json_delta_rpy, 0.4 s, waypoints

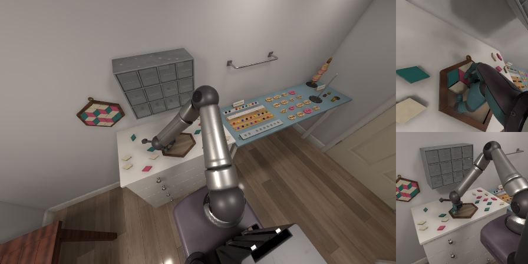R 552 100 21, -1 0 -100, 87 -50 0, 28, tips 16 17 107, 16 77 108, 6 44 71, -10 40 63, -22 40 57. Base. Camera 12 122 797, 57 -26 -78, -42 -91 0

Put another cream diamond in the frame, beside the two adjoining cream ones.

{"arm": {"position": {"x": -18.1, "y": 54.4, "z": 14.3}, "rotation": {"roll": 0.2, "pitch": 0.0, "yaw": -2.6}, "grip": 0.30, "thumb": {"thumb_x": 0.2, "thumb_y": 0.6, "thumb_z": 0.0}, "index": {"index_x": 0.0, "index_y": 0.5, "index_z": 0.0}, "middle": {"middle_x": 0.0, "middle_y": 0.0, "middle_z": 2.7}, "ring": {"ring_x": 0.0, "ring_y": 0.0, "ring_z": 2.6}, "little": {"little_x": 0.3, "little_y": -0.4, "little_z": 2.4}}, "base": {"forward": 0.0, "left": 0.1, "turn_left": 0.0}}
